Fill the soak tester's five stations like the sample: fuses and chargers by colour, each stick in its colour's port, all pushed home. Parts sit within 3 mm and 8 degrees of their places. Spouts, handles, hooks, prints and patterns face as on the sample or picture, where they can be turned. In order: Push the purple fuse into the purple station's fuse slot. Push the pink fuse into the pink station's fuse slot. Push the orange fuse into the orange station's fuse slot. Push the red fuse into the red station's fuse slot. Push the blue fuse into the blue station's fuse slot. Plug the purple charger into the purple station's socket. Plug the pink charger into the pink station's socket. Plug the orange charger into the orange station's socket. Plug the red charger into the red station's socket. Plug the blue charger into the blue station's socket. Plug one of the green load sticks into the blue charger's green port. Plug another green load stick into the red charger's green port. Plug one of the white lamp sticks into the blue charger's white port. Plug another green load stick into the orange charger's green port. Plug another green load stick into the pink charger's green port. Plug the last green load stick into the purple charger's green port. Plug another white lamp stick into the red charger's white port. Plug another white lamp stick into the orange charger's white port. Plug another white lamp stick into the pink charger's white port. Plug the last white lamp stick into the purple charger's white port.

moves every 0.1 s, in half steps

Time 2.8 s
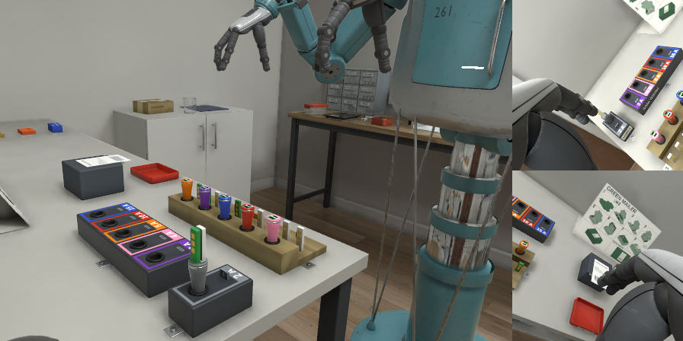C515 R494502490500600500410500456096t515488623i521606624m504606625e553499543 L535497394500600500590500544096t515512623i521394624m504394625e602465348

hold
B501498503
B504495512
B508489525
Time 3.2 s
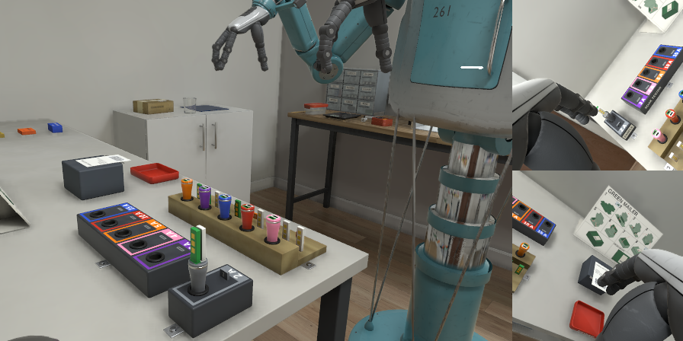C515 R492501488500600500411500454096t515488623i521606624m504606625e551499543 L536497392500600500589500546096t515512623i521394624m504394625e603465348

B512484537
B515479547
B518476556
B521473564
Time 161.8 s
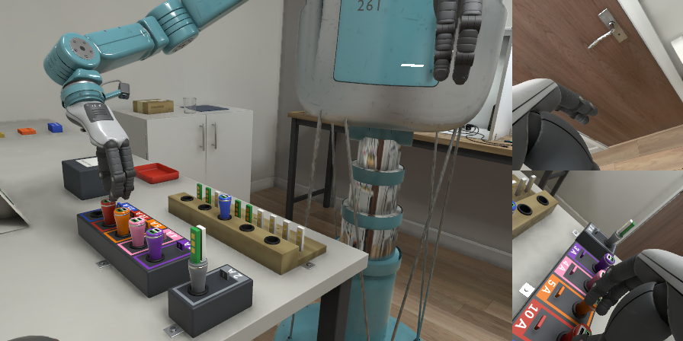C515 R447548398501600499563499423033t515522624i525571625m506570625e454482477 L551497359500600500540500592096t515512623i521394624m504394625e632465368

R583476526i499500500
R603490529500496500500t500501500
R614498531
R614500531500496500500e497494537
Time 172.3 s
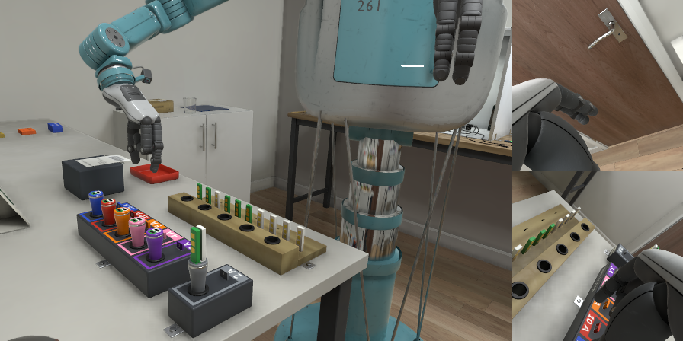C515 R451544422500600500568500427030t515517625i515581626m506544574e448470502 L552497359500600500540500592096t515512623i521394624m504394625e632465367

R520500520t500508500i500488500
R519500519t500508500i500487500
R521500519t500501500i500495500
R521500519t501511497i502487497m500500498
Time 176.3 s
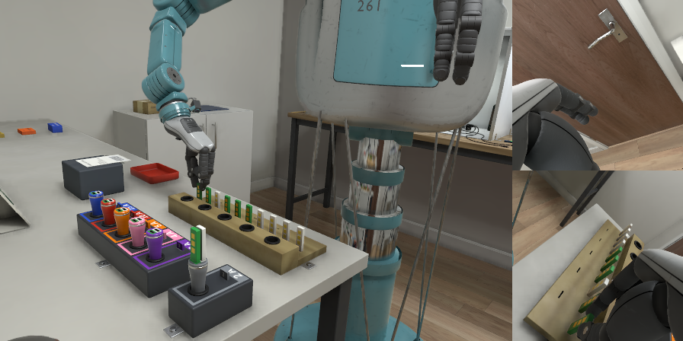C515 R473560443500600500568500427000t515536624i516558625m506544570e450467513 L552497359500600500540500592096t515512623i521394624m504394625e632465368

R500476500m500500497
R500484500
Rm500500497
hold
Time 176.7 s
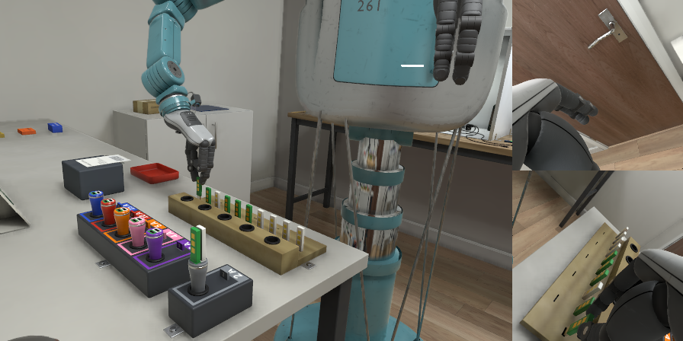C515 R473557443500600500568500427000t515536624i516558625m507544566e449464513 L552497359500600500540500592096t515512623i521394624m504394625e632465368

Rm500500497
R499498498
R498480497
R493454493m500501498
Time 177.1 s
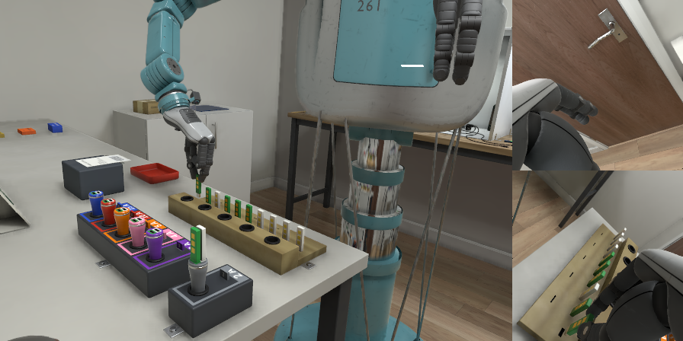C515 R473555442500600500568500427000t515536624i516558625m507544564e449463513 L551497359500600500540500592096t515512623i521394624m504394625e632465368

R479432481
R463424465
R445432448500502500500
R434448437500504500500
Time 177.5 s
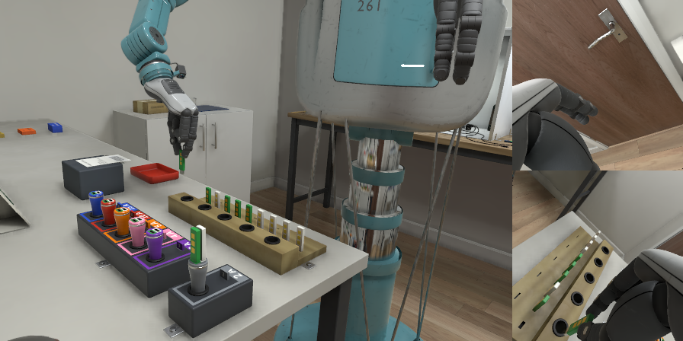C515 R464540434500600500568500426001t515536624i516558625m507545563e446455511 L552497359500600500540500592096t515512623i521394624m504394625e632465368

R427464430
R424478426500504500500e504560455
R424488426
R424494429498504501500
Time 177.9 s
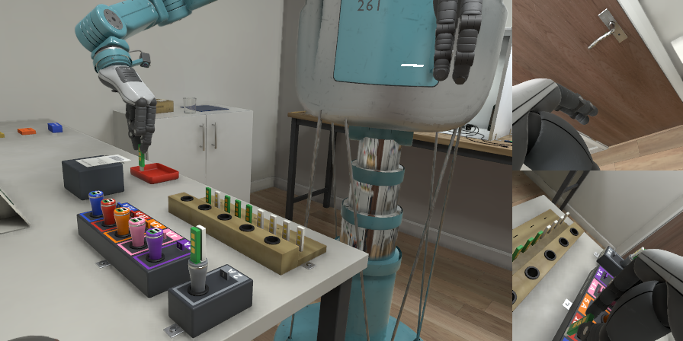C515 R448536419501600500566499425001t515536624i516558625m507545563e447467503 L552497359500600500540500592096t515512623i521394624m504394625e632465368

R431500436498504501500
R438504441498504501500
R450506452500504500500
R461510464
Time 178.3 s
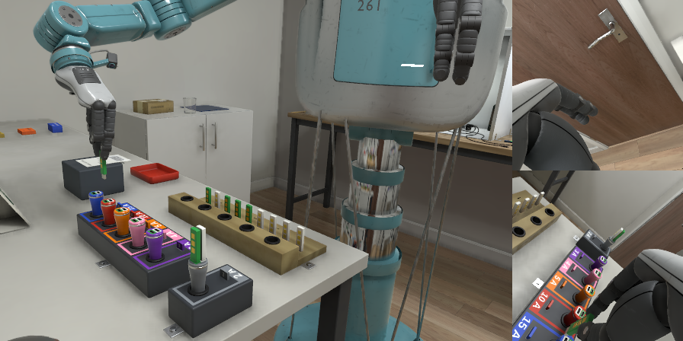C515 R436537408501600499564498423001t515536624i516558625m507545563e449475487 L552497359500600500540500592096t515512623i521394624m504394625e632465368

R475512476
R486514488t502511497
R494516495
R497520500
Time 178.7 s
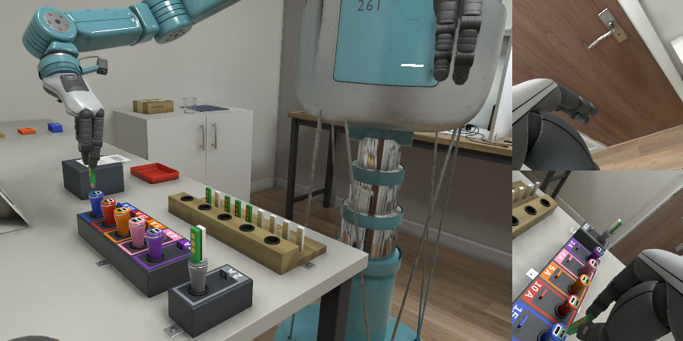C515 R433540405501600499564499423001t516535624i516558625m507545563e450477481 L552497359500600500540500592096t515512623i521394624m504394625e632465368

R500516500
hold
hold
hold
R500502500
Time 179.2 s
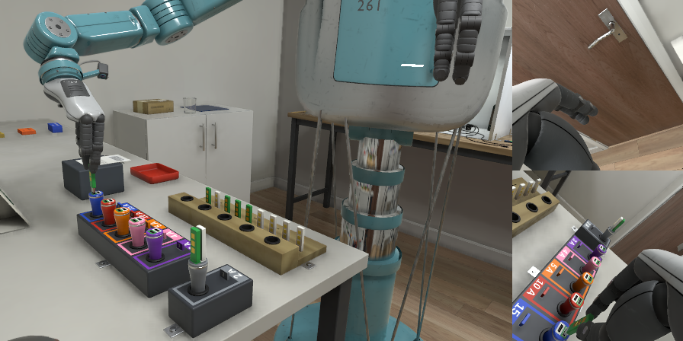C515 R433541405501600499564499423001t516535624i516558625m507545563e450478480 L552497359500600500540500592096t515512623i521394624m504394625e632465368

R500504500500498500500
R500506500
R500506500500498500500
R500506500
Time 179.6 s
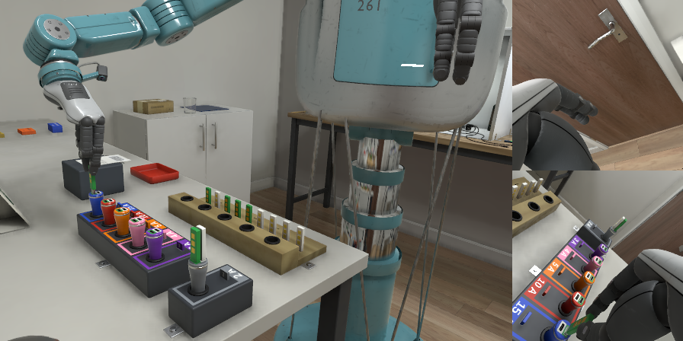C515 R433542405501600499565499424001t516535624i516558625m507545563e451478480 L552497359500600500540500592096t515512623i521394624m504394625e632465368

hold
R498504501
hold
R501504502
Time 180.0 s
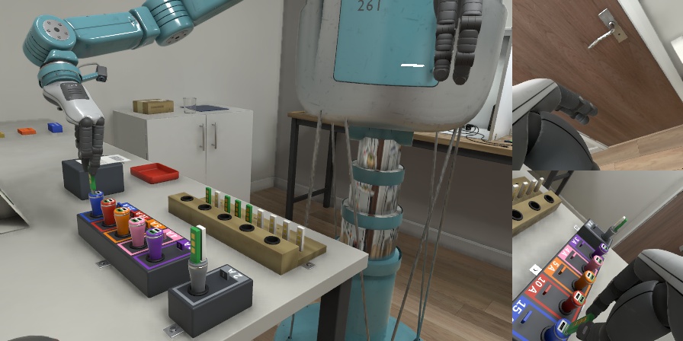C515 R433542405501600499565499424001t516535624i516558625m507545563e451478480 L552497359500600500540500592096t515512623i521394624m504394625e632465368

hold
hold
R497508500500496500500t503520493i504481492m500500501
R497514500500492500500t504531486i506471485
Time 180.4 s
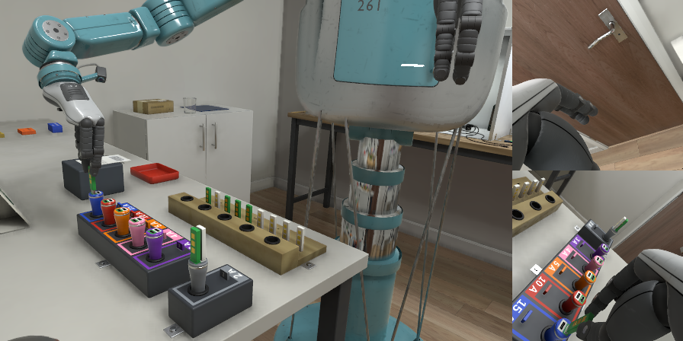C515 R433543405501600499566498425000t517536624i519558626m507545563e451478479 L552497359500600500540500592096t515512623i521394624m504394625e632465368

R500518500t504532484i505468482
R501524504t504532484i504468482
R499526506m500500499
R499528506
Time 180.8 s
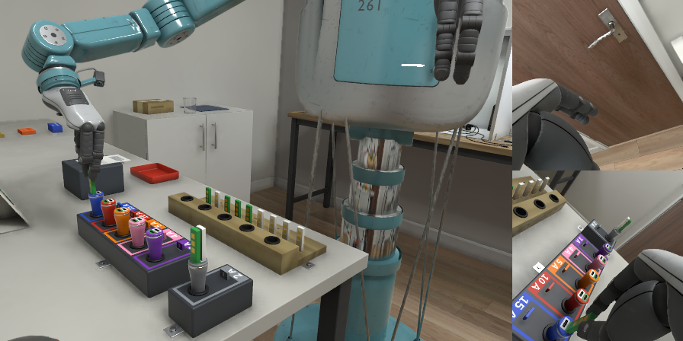C515 R433545405501600498567498426000t516537624i516557625m507545563e452479477 L552497359500600500540500592096t515512623i521394624m504394625e632465368

hold
R501522504t503532484
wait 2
R502512503t503525489i505475488
R504506502t501509497i502491497
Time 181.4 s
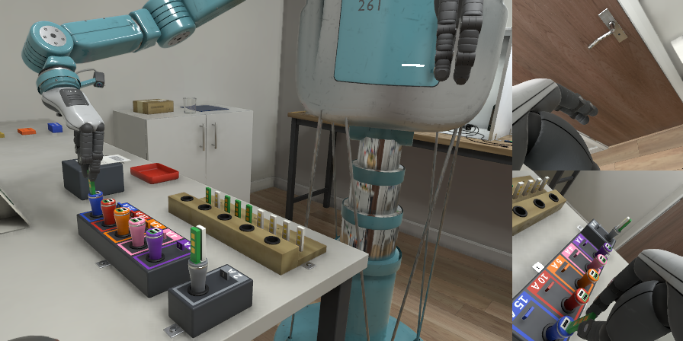C515 R433545405501600498567498426000t516537624i516558625m507545563e452479477 L552497359500600500540500592096t515512623i521394624m504394625e632465368

R504502502t500499500i500501500
R503500500t500499500i500501500
Rt500499500i499501500
R502498499t500498500i499501500
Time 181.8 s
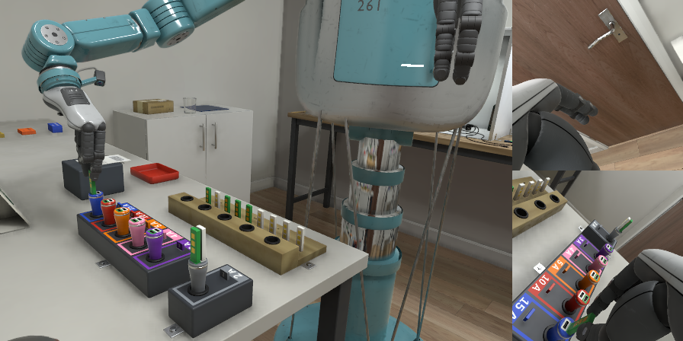C515 R433544405501600499568499426003t515534624i516560626m507545563e452479478 L552497359500600500540500592096t515512623i521394624m504394625e632465368

R500486500t501497500i500503500
R505474504
R523470518t500498500i500501500m500500502
R547478535
